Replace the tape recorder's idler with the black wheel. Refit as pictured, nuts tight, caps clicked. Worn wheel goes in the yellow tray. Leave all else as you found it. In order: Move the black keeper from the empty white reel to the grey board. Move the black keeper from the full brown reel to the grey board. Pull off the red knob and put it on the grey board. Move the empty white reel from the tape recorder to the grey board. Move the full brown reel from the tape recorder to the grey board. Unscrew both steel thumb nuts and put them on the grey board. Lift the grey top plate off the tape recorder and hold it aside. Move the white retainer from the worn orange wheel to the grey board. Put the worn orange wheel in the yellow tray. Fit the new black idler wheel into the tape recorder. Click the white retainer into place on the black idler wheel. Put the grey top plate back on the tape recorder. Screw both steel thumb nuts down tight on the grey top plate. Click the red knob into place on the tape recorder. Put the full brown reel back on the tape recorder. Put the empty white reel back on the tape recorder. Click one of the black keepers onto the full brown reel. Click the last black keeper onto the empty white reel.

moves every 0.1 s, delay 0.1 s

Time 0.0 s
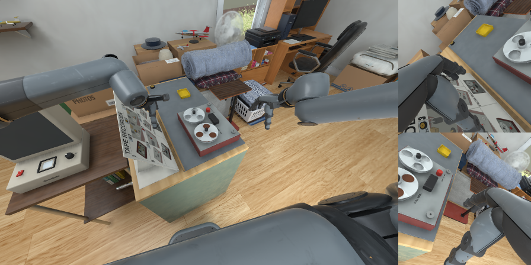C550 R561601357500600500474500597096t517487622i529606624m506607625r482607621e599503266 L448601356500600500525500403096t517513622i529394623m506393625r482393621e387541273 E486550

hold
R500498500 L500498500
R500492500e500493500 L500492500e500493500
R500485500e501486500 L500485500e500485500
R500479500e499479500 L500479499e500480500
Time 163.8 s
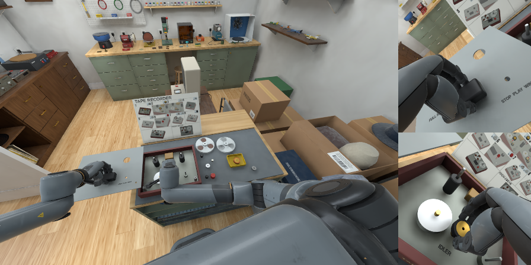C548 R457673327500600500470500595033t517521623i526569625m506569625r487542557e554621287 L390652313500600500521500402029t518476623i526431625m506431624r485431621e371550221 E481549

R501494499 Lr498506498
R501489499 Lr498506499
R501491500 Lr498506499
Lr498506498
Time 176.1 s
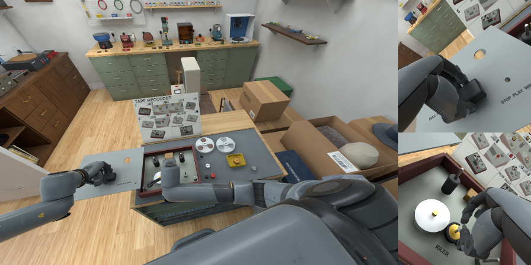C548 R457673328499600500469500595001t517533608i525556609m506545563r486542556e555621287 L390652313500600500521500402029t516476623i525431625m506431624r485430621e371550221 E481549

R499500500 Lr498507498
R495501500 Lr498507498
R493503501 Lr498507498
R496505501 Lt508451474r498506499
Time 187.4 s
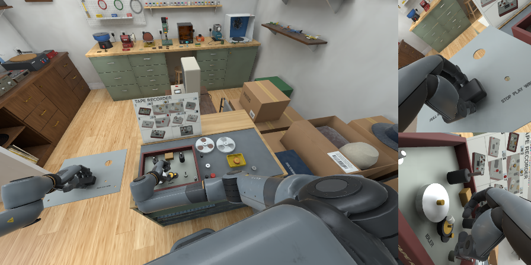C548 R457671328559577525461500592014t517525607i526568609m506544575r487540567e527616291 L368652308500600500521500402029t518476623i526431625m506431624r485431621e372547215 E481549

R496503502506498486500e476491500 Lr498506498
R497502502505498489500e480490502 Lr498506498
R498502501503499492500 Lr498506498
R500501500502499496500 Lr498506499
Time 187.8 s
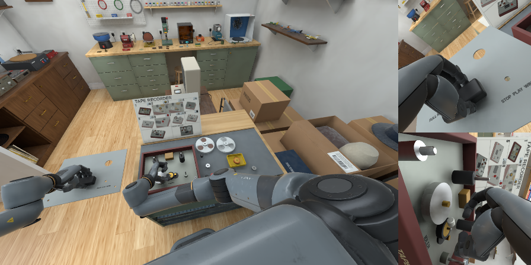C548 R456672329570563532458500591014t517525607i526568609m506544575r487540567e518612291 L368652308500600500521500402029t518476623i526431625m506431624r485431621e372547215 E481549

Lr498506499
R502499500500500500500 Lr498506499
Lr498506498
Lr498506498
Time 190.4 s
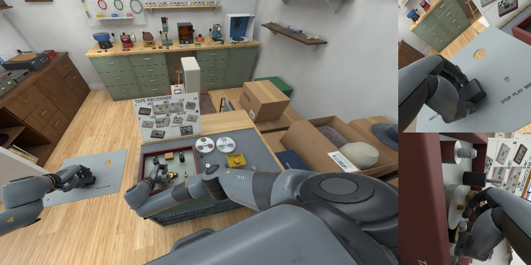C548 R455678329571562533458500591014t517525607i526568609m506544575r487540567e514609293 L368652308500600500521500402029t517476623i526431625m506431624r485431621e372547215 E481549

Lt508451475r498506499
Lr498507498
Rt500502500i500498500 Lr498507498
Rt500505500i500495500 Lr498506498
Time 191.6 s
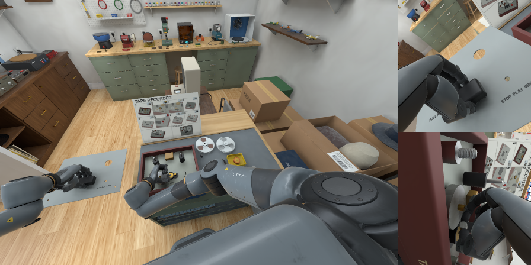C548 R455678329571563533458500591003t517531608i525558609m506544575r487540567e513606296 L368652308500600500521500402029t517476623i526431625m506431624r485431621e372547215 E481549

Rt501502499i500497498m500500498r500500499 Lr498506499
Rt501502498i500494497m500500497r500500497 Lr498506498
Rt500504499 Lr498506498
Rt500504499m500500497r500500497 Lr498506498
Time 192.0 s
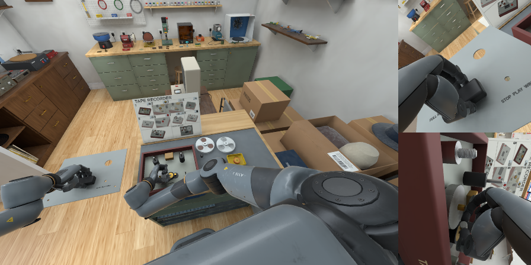C548 R455678329571563533458500591002t518532607i525557608m506544573r487540565e513606296 L368652308500600500521500402029t517476623i526431625m506431624r485431621e372547215 E481549

R501499500t500505499i499495499m500500497r500500497 L501497499m500517493r498506499
R501492500t501502499i500497499m500500497r500500497 Lr498506499
R501484500t501501500i500498500m500500497r500500497 Lr498506499
R501480500i500498499m500500497r500501498 Lr498506498
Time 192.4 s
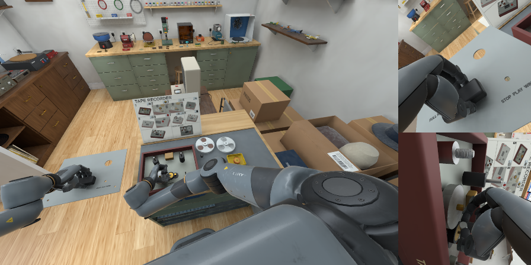C548 R455675329571563533458500591002t517532607i525556609m506544569r487540561e514605298 L368652308500600500521500402029t517476623i526431625m506431624r485431621e372547215 E481549

R502479500500500501500 Lm500518492r498506498
R509483503498501504500t501502499 Lr498506498
R517488506497501507500t501503499i500497499r500501500 Lr498506499
R526491510495501511500t501504498i500497498m500501499r500501499 Lr498506499
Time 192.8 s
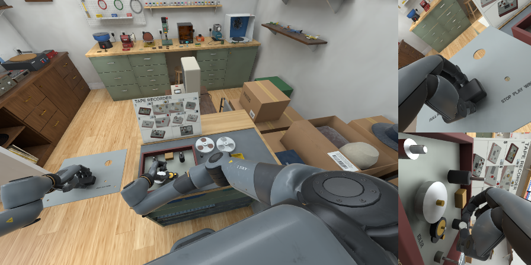C548 R458667330568567531458500591002t517531607i525556609m506544567r487541560e522604305 L368652308500600500521500402029t517476623i526431625m506431624r485431621e372547215 E481549

R533493513493502514500i500496498m500501498r500501498 Lr498506499
R536495515493502516500t501505498 Lr498506498
R536497514494502516500t501505498i500495497m500500498r500501498 L501497500r498506498
R535498514494502516500 Lr498506498
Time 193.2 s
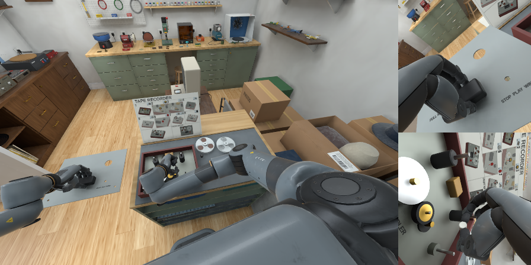C548 R470665336552583523460500592002t517532607i525556609m506545565r487542558e547603312 L368652308500600500521500402029t517476623i526431625m506431624r485431621e372547215 E481549

R535499514493502516500t501506498i499494497 Lr498506499
R535500514493502517500r500500499 Lr498506499
R535502514494503517500e554484493 Lr498506499
R536503514494502516500i499495498m500501499 Lr498506498
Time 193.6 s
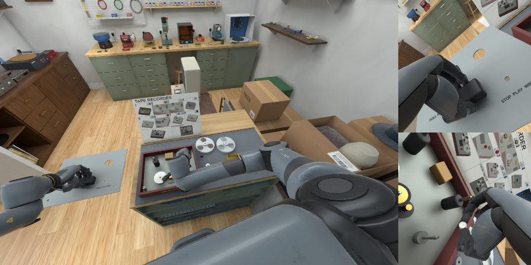C548 R485665342530595512463500593002t517532607i525556609m506544564r486543557e572599311 L368652308500600500521500402029t517476623i526431625m506431624r485431621e372547215 E481549

R536504514494502516500t501505499 Lr498506498
R536506514494502517500 Lr498506498
R536508514494502517500t501503499i500497498 Lr498506499
R536510514494502517500t502504498i500496498m500499501r500500501e535479482 Lr498506499
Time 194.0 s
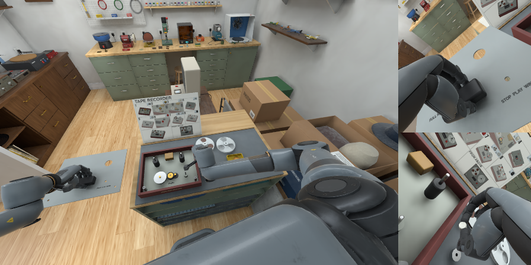C548 R499668349505600502466500594002t517532607i525556609m506545563r486543556e592590304 L368652308500600500521500402029t517476623i526431625m506431624r485431621e372547215 E481549

R536513514495502517500t502505498e528482483 Lr498506499
R535519514495502517500i500495498 Lr498506498
R533526513495501517500t501506498i499494497 Lr498506498
R524528509496501512500m500501499r500500499 Lt506451475r498506498
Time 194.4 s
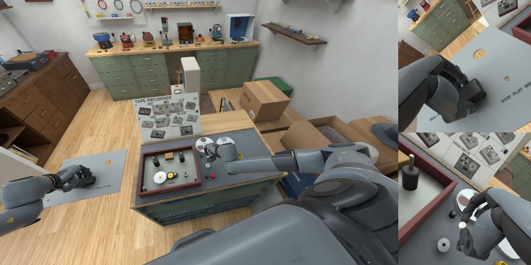C548 R514675355480598493468500595002t517532607i525556609m506544564r486543557e601586296 L368652308500600500521500402029t517476623i526431625m506431624r485431621e372547215 E481549

R514527504498501507500 Lr498506499
R505521502 Lr498506499
R502514499 Lt507451475r498506499
R500506499i500495497 Lr498507498
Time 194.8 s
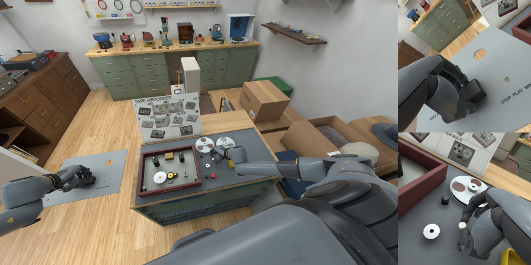C548 R518685357471595490469500595002t517532607i525555609m506545563r486543556e600592293 L368652308500600500521500402029t516476623i525431625m506431624r485430621e372547215 E481549

Rt502503499i500497498 Lr498507498
Rm500499502r500499502 Lr498507498
R501500500t501503499m500499503 Lr498506498
Rm500499503r500499503 Lr498506498
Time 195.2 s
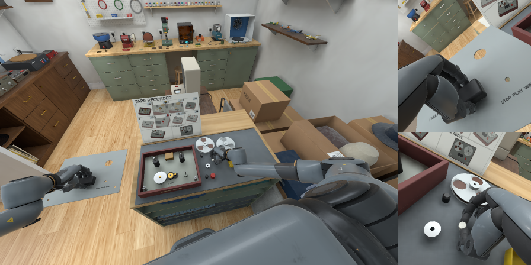C548 R519686357471595491469500595002t518532608i525556609m506545564r487542557e600593292 L368652308500600500521500402029t517476623i526431625m506431624r485430621e372547215 E481549

R500501500 Lr498506499
R500503500 Lt508451475r498506499
R501504500 Lr498506499
R501504499 Lr498507498
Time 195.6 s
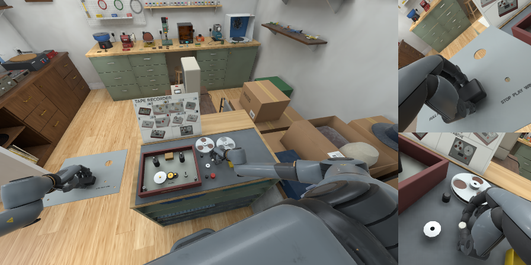C548 R519687357471595491469500595002t517532608i525556609m506544566r487542559e599593292 L368652308500600500521500402029t517476623i526431625m506431624r485430621e372547215 E481549

R500504499 Lr498507498
R500505499 Lr498506498
R501499499t501504498m500500501 Lr498506499
R501498499t501504499m500501500 Lr498506499
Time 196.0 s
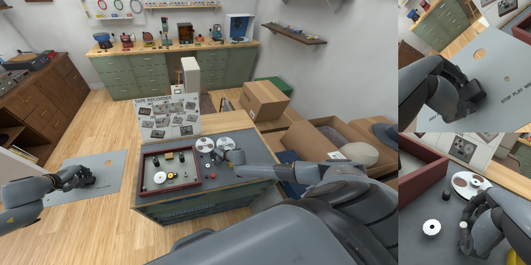C548 R519688357471595491469500595002t517532607i525556609m506544566r487542559e599594292 L368652308500600500521500402029t517476623i526431625m506431624r485431621e372547215 E481549

Rm500500499r500500499 Lr498506499
Lr498506498
Lr498507498
Lr498506498
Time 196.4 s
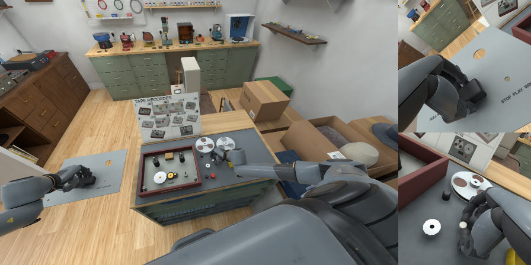C548 R519688357471595491469500595002t517532607i525556609m506544566r487542559e599594292 L368652308500600500521500402029t517476623i526431625m506431624r485431621e372547215 E481549

Rt501502499i500498499 Lr498506499
R500499500t500501500i500499500 Lr498506499
Rt500499500i500501500 Lr498506499
Rt500498500i500502500 Lr498506498
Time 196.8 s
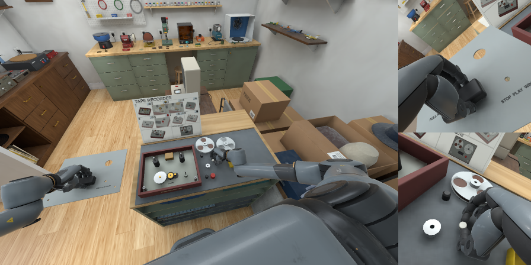C548 R519688357471595491469500595002t517532607i525556609m506544566r487542559e599594292 L368652308500600500521500402029t517476623i526431625m506431624r485431621e372547215 E481549

Rt500498500i500502500 Lr498507498
Rt500497500i500503500 Lr498507498
Rt500493500i501509500m500500503r500499503 Lr498506499
Rt500494501i501509500m500500506r500499505 Lr498506499
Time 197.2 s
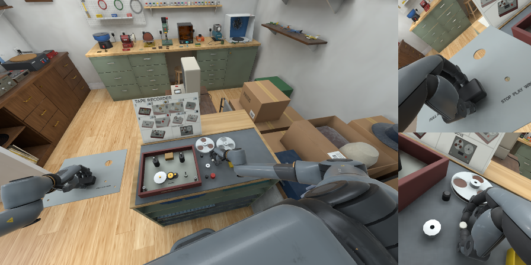C548 R519688357471595491469500595007t517529607i525559609m506544566r487542559e599594292 L368652308500600500521500402029t517476623i526431625m506431624r485431621e372547215 E481549

Rt501497500m500500506r500499506 Lr498506499
Rm500500505r500500505 Lr498507498
Rm500500504 Lr498507498
Rr500500502 Lr498507498
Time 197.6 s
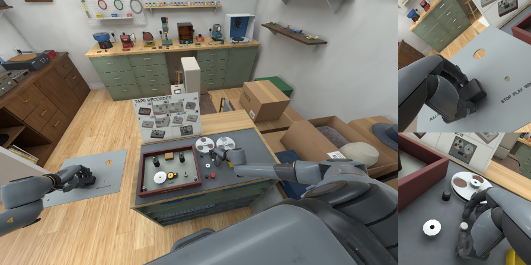C548 R519688357471595491469500595015t517525607i526568609m506544572r487540565e599594292 L368652308500600500521500402029t517476623i526431625m506431624r485431621e372547215 E481549

Lr498506498
R500497499500500499500i500499499 Lr498506498
R500492499501500496500t500504499i500496498m500500499r500500499 Lr498506499
R500490499503500492500t500501500i500499500m500500501r500500501 Lr498506499
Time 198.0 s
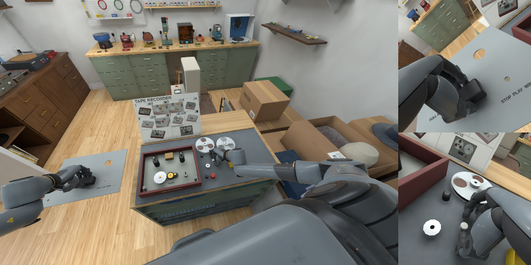C548 R518687357473596491469500595014t518525607i526567609m506544575r487540566e600592293 L368652308500600500521500402029t517476623i526431625m506431624r485431621e372547215 E481549

R500492499504500488500t500504499i500496499m500500499r500500499 Lr498506499
R500495499504500487500t500500501i500501501m500500501r500500501 Lr498507498
R500498499503500487500 Lr498507498
R500501499503500490500 Lr498507498
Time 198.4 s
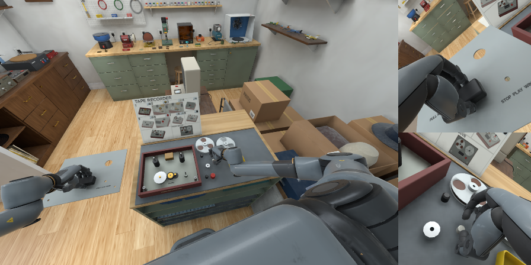C548 R519684357490599497469500595010t518528607i526565608m506544574r487540566e598591296 L368652308500600500521500402029t517476623i526431625m506431624r485431621e372547215 E481549

R500505499502500493500t500499500 Lr498506499
R500506499501500496500 Lr498506499
Lr498506499
R501501500 Lr498507498
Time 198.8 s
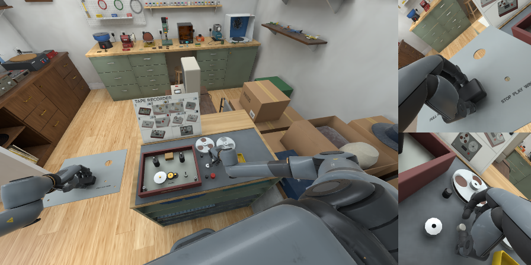C548 R519686357499600499469500595012t517527607i526566609m506544575r487540567e596593297 L368652308500600500521500402029t517476623i526431625m506431624r485431621e372547215 E481549

Lr498507498
Lr498507498
Rt500504500i500496500 Lr498506498
Rt500505500i500495500 Lr498506498
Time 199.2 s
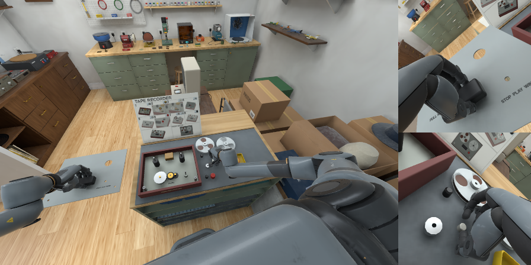C548 R519686357499600499469500595011t518527607i526565609m506544575r487540567e596593297 L368652308500600500521500402029t517476623i526431625m506431624r485431621e372547215 E481549

Lr498506498
Ri500495500 Lr498506499
Ri500495500 Lr498506499
Rt500501500i500495500 Lr498506499
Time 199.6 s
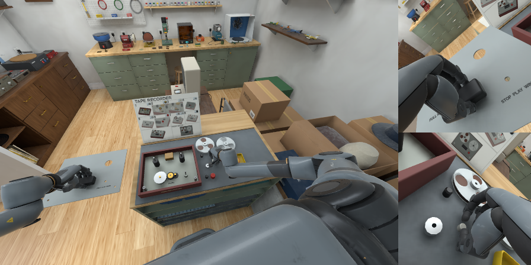C548 R519686357499600499469500595003t518532607i525559609m506544575r487540567e596593297 L368652308500600500521500402029t517476623i526431625m506431624r485431621e372547215 E481549

Rt500502500i500495500 Lr498506498
Rt500503500i500495500 Lr498506498
Rt500500499i500499499 Lr498506498
Rt501503498i500497497m500500498r500500498 Lr498506499
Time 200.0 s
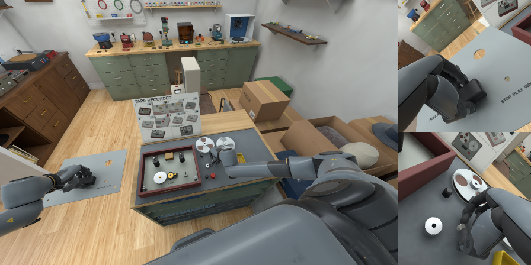C548 R519686357499600500469500595002t517532608i525556610m506544575r487540567e596593297 L368652308500600500521500402029t517476623i526431625m506431624r485431621e372547215 E481549

Rt501506497i500494496m500500497r500500497 Lr498506499
Rt501508497i499493496 Lr498506499
R500497499t501509496m500500497r500500497 Lr498506498
R500492499i500492496m500500497r500500497 Lr498506498
